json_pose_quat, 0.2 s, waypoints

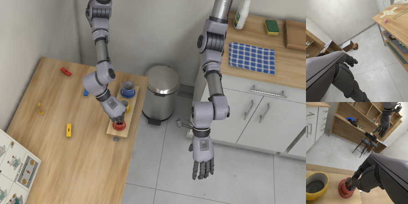R 316 -225 86, 1 11 -99, 71 70 9, 0, tips 15 39 124, 21 49 125, 5 45 63, -12 43 56, -28 40 51. L 621 29 202, 0 0 -100, -100 0 0, 96, tips 15 12 123, 26 -105 124, 5 -106 125, -16 -106 122, -40 -102 103. Base. Camera 1185 -339 1452, -56 16 -81, 15 98 10
{"right": {"position": [0.316, -0.225, 0.086], "rotation": [0.018, -0.382, -0.922, -0.055], "gripper": 0.000, "thumb": [0.015, 0.039, 0.124], "index": [0.021, 0.049, 0.125], "middle": [0.005, 0.045, 0.063], "ring": [-0.012, 0.043, 0.056], "little": [-0.028, 0.040, 0.051]}, "left": {"position": [0.621, 0.029, 0.202], "rotation": [0.000, -0.708, 0.706, 0.000], "gripper": 0.096, "thumb": [0.015, 0.012, 0.123], "index": [0.026, -0.105, 0.124], "middle": [0.005, -0.106, 0.125], "ring": [-0.016, -0.106, 0.122], "little": [-0.040, -0.102, 0.103]}, "base": [0.000, 0.000, 0.000]}

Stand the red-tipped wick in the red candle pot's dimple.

{"right": {"position": [0.317, -0.225, 0.071], "rotation": [0.017, -0.383, -0.922, -0.055], "gripper": 0.001, "thumb": [0.018, 0.048, 0.121], "index": [0.020, 0.042, 0.122], "ring": [-0.012, 0.042, 0.056]}}
